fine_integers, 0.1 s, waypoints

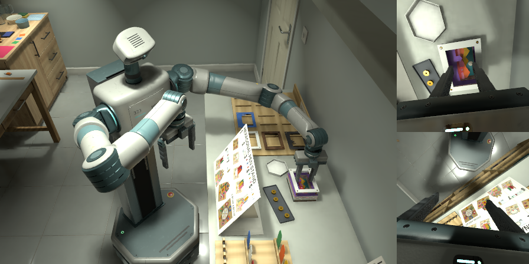R 359 -45 337, 0 0 -100, 0 100 0, 128. L 694 408 80, 0 0 -100, 70 72 0, 51. Base. Camera 1036 -586 1227, -54 52 -67, 71 71 -3
35906,-4456,33651,-1,-31394,31,12800,69423,40838,8018,-11822,-29075,-17,5122,0,0,0

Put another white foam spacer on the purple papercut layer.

35922,-4451,33646,0,-31400,15,12800,69442,40881,6840,-11960,-29041,-30,5405,18,-37,3
